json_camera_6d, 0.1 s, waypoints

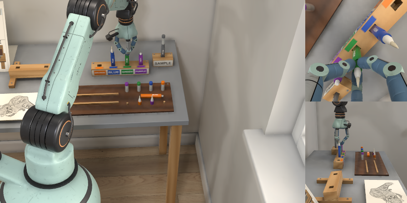R -109 -213 1787, -1 71 70, -23 -68 69, 7, tips 0 -10 145, 11 4 145, -10 8 145. Base. Camera 2015, 1 -71 -70
{"arm": {"position": [-0.109, -0.213, 1.787], "rotation": [-0.974, 0.150, -0.171, -0.227, -0.685, 0.692], "gripper": 0.007, "thumb": [0.000, -0.010, 0.145], "index": [0.011, 0.004, 0.145], "middle": [-0.010, 0.008, 0.145]}, "base": [0.000, 0.000, 0.000]}

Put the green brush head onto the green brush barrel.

{"arm": {"position": [-0.108, -0.213, 1.788], "rotation": [-0.870, -0.359, 0.338, 0.493, -0.603, 0.627], "gripper": 0.009, "thumb": [0.000, 0.008, 0.134], "index": [-0.014, -0.005, 0.128], "middle": [0.012, -0.010, 0.128]}, "base": [0.000, 0.000, 0.000]}
